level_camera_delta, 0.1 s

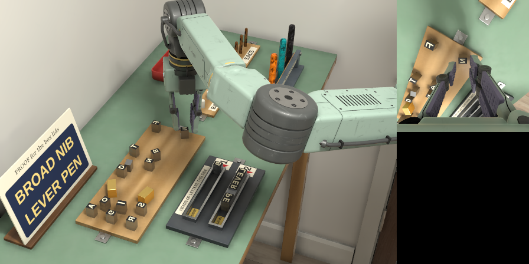R -21 825 1085, 0 100 0, 99 0 12, 25. Base. Camera 1685, 1 62 79, 100 -1 0

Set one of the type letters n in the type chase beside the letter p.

R500513500500501500500
